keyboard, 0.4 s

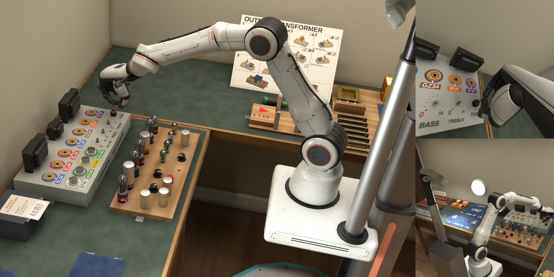R -242 1054 1640, -3 99 13, -77 -10 63, 0, tips 24 54 154, 26 78 157, 9 63 93, -14 59 83, -31 58 76. Base. Camera 1152, 5 58 81, 100 -9 0

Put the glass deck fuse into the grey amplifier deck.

> f1
